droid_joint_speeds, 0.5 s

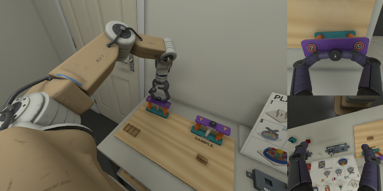R joints 145 28 -110 108 -84 46 74, 337 -231 308, 0 0 -100, 0 100 0, 126, tips 0 -74 146, 0 74 147. L joints 113 31 -132 67 -68 28 54, 487 383 104, 0 0 -100, -32 95 0, 19, tips 0 19 128, 0 -17 128. Torso joints 468. Base. Head 48 39. Camera 81 65 549, 52 58 -63, 75 -67 0

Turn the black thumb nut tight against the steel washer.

[0.00, 0.00, 0.00, 0.01, 0.00, 0.00, 0.01, 0.00, 0.000, 0.000, 0.000, 0.000, 0.000, 0.000, 0.00, 0.02, 0.01, 0.02, 0.00, -0.01, -2.05, 0.96, 0.000, 0.000, 0.000, 0.000, 0.000, 0.000, 0.002, 0.000, 0.000, 0.000, 0.00, 0.00]
